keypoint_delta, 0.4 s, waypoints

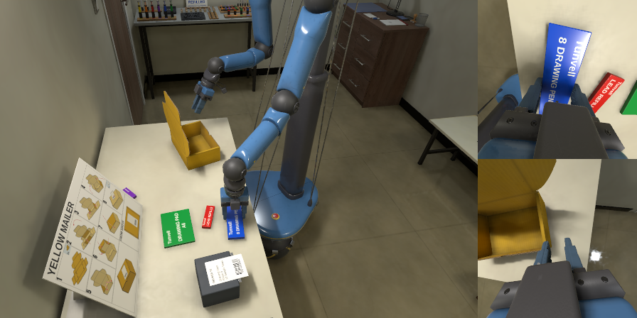R -189 803 1304, -43 87 -22, -46 0 89, 30. L -3 910 752, 0 100 0, -100 0 -9, 58. Base. Camera 929, 1 65 76, 100 -2 0

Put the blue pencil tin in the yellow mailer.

R500500500 L500453502505501499496501499 B500500500
